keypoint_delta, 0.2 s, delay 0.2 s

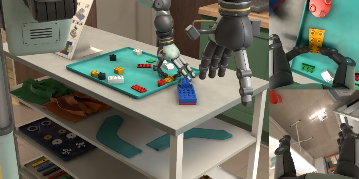R 189 358 838, 0 100 0, -29 0 96, 126, tips 0 -75 145, 23 74 147, 0 74 147, -23 74 147. L 145 693 1693, 15 99 -8, -87 17 47, 25, tips 0 24 129, 23 -91 138, 0 -19 131, -23 -90 139. Base. Camera 702, 0 40 92, 100 1 0

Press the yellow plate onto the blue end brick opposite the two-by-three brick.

R500500500500500500500499500 L506464483511497493483503504t500497499i500499500m500504499r500503502 B500500500
